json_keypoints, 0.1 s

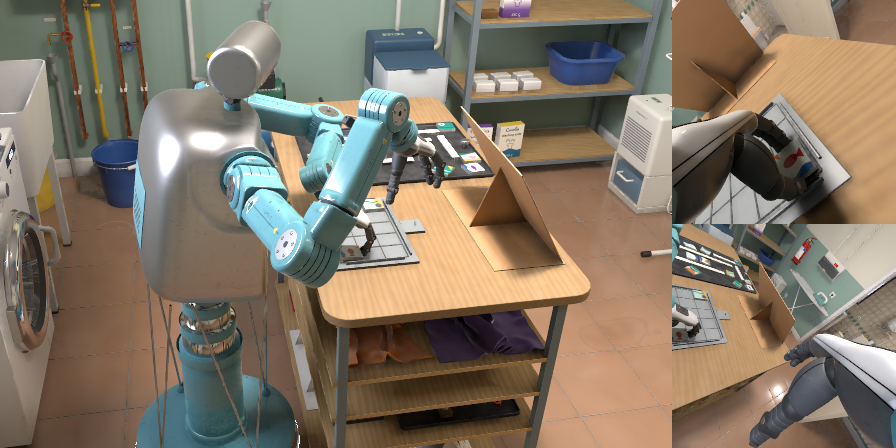R 361 -400 362, 0 0 -100, 92 38 0, 96, tips 15 -12 123, 21 106 124, 4 106 125. L 357 -84 27, -11 2 -99, -99 12 11, 50, tips 15 -14 124, 24 -80 125, 6 -79 125. Base. Camera -195 -1560 1050, 28 81 -52, 95 -32 2
{"right": {"points": [360.7, -400.0, 482.0, 307.1, -422.5, 362.1, 414.1, -377.9, 362.0], "thumb": [15.0, -12.0, 123.1], "index": [21.2, 105.6, 124.3], "middle": [4.1, 106.3, 125.3]}, "left": {"points": [370.3, -85.6, 146.2, 322.8, -79.5, 30.7, 392.0, -87.9, 23.1], "thumb": [14.8, -14.3, 124.1], "index": [23.6, -79.5, 125.2], "middle": [6.3, -79.4, 124.8]}, "base": [0.0, 0.0, 0.000]}

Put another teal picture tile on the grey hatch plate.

{"right": {"points": [360.7, -400.0, 482.1, 307.0, -422.5, 362.2, 414.1, -377.9, 362.0]}, "left": {"points": [370.3, -85.6, 145.8, 330.0, -80.3, 29.5, 384.7, -87.0, 23.5], "thumb": [15.3, -19.8, 124.1], "index": [23.6, -77.5, 125.2], "middle": [6.3, -76.9, 124.8]}}
